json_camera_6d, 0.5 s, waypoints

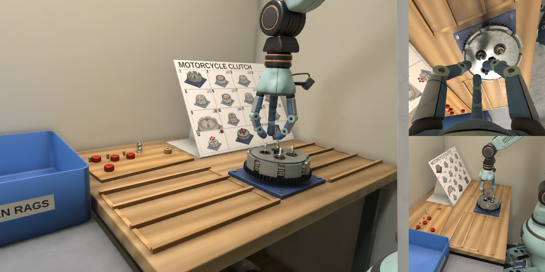R 159 -10 695, -4 97 24, -19 23 -95, 25, tips 0 -20 147, 18 11 147, -17 10 147. Base. Camera 258, 4 -97 -24
{"arm": {"position": [0.159, -0.010, 0.695], "rotation": [0.980, 0.085, -0.179, -0.194, 0.231, -0.954], "gripper": 0.025, "thumb": [0.000, -0.020, 0.147], "index": [0.018, 0.011, 0.147], "middle": [-0.017, 0.010, 0.147]}, "base": [0.000, 0.000, 0.000]}

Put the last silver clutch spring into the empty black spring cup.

{"arm": {"position": [-0.007, -0.035, 0.745], "rotation": [0.850, 0.155, -0.504, -0.526, 0.181, -0.831], "gripper": 0.025, "thumb": [0.000, -0.020, 0.147], "index": [0.018, 0.011, 0.147], "middle": [-0.017, 0.011, 0.147]}, "base": [0.000, 0.000, 0.000]}
